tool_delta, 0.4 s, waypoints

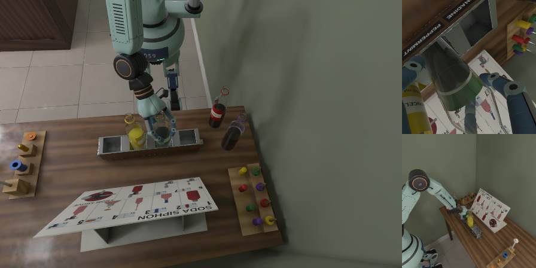R -61 671 328, 39 76 -52, 45 -65 -61, 68, tips 0 -77 144, 20 14 149, -20 14 149. Base. Camera 811, 9 89 44, 99 -10 0

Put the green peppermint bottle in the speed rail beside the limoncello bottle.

R500499502500500500519t500500502i515506498m486506498 B500500500
